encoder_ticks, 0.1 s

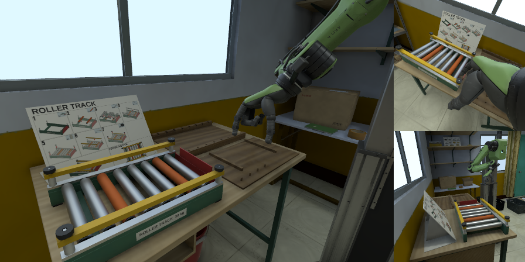R joints -21 40 132 -103 119, 334 -379 260, 32 4 -95, -9 -99 -7, 55, tips 15 -1 125, 15 94 125, 6 43 74, -10 41 66. Torso joints 921. Base. Camera 820 -191 445, -75 -56 -34, -61 79 4
1810,2504,3548,871,3404,55,15,-1,125,15,94,125,6,43,74,-10,41,66,921,0,0,2048

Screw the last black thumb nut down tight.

done
